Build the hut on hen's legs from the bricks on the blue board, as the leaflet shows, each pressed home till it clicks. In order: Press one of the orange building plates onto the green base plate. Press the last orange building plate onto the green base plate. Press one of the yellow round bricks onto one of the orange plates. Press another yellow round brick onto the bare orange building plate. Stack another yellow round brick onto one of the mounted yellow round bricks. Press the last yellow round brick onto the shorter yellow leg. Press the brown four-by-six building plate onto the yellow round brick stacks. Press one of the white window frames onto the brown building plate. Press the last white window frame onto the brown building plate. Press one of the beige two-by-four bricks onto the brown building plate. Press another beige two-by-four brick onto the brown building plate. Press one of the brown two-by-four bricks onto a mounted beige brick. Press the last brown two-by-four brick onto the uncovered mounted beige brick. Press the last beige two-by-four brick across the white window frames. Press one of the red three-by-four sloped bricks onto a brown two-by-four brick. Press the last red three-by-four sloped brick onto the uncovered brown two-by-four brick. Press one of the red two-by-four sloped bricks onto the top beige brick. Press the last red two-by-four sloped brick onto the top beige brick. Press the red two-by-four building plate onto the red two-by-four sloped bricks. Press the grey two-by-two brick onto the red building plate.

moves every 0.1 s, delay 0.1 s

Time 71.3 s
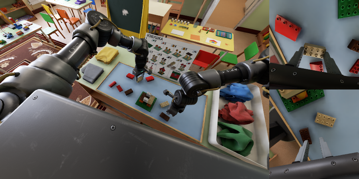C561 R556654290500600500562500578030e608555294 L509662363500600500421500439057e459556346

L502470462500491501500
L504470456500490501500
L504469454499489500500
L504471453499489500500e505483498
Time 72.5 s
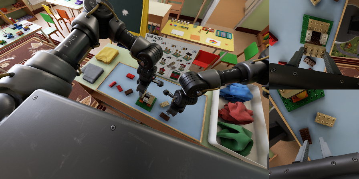C561 R556654290500600500562500578030e608555294 L513642319500600500448500414057e465546344

L499514499
hold
L499502498
hold
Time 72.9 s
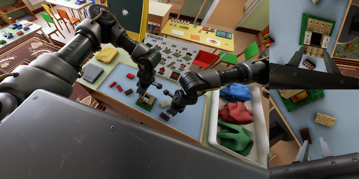C561 R556654290500600500562500578030e608555294 L513647319500600500449500414057e466551344

L499501499
hold
L500502499
L502503498
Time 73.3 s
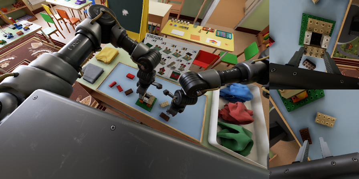C561 R556654290500600500562500578030e608555294 L513647319500600500449500414057e466551344

L503504498e503503499
L502505498e502502500
L500505499
L499506499
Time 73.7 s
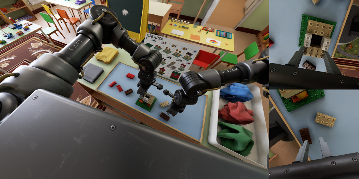C561 R556654290500600500562500578030e608555294 L514649318500600500449500414057e467551344

R499501498 L499505498500499500500
L499502497500497500500
L499502497500499500500
L498502499500503500500
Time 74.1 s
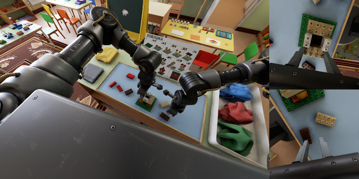C561 R556654290500600500562500578030e608555294 L514650318500600500451500413057e467552344

L499502500500504500500
L500502500500501500500
L500504500500498500500
L499507500
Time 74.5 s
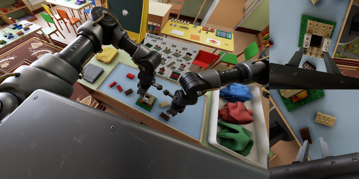C561 R556654290500600500562500578030e608555294 L514650319500600500448500414057e467552344

L498510499
L497513499
L497513499
hold
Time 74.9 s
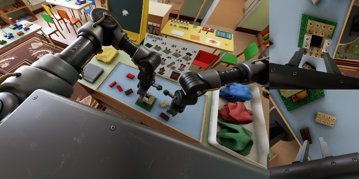C561 R556654291500600500562500578030e608555294 L514651319500600500449500414057e467554344

hold
L498507499
L499503499
L499501499
L499501499500499501512
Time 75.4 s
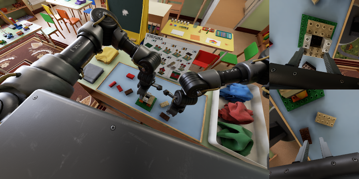C561 R556654290500600500562500578030e608555294 L514651318500600500449500414057e467553344

hold
L499500499
L499498499500500500500
L499495499
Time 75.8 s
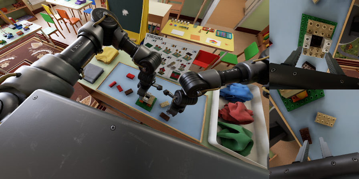C561 R556654290500600500562500578030e608555294 L514651318500600500449500414069e467553344

L498491499
L496488500500502500500
L489490505500506500500
L479496509500510500494
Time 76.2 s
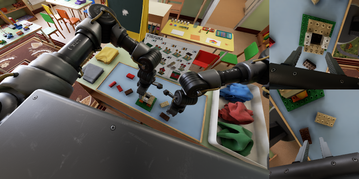C561 R556654290500600500562500578030e608555294 L513646319500600500447500415069e466551344

L468503516500515500500e467497508
L461510520500520500500e461501508
L459516521500521500500e459506507
L460520519500521500500
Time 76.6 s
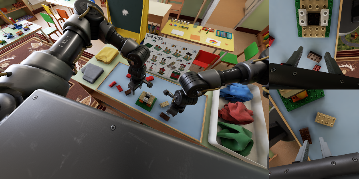C561 R556654290500600500562500578030e608555294 L500648326500600500429500430063e454549347

L466522517500518500500
L474520513500514500500
L484514507500508500500
L494508502
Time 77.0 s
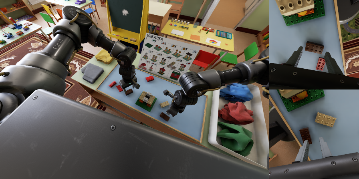C561 R556654290500600500562500578030e608555294 L487657333500600499414499449063e439553348

L498504499501501500500
hold
hold
hold
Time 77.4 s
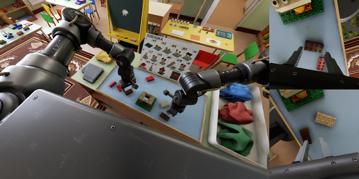C561 R556654290500600500562500578030e608555294 L486658334500600500413500450063e437555348

hold
L500500499
L501500499
hold
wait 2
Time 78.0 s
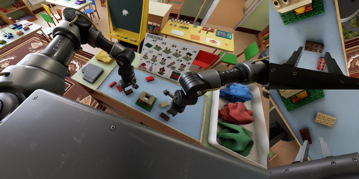C561 R556654290500600500562500578030e608555294 L487658334500600500413500450063e438555348

L499511499
L499521499
L499519499
L499511499
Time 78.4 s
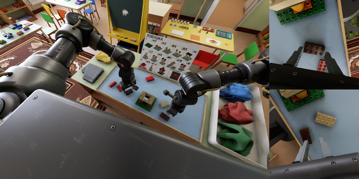C561 R556654290500600500562500578030e608555294 L486663334500600500413500450063e438558348

hold
L499502498500500500495
L500502499
L500503499
